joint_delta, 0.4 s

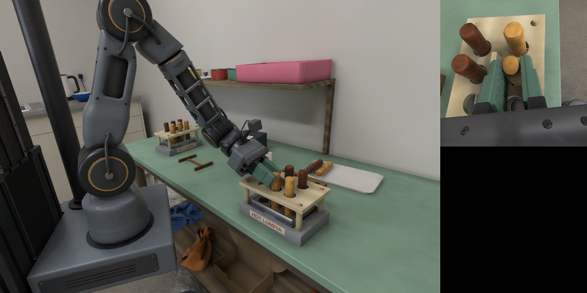R joints -13 11 140 -93 54 -33, 435 -66 877, 50 -71 -50, -82 -57 0, 18. Torso joints 383. Base. Camera 189 -555 1155, 23 91 -34, 96 -26 -7

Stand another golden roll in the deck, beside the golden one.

R500500500500500500512 B500500500
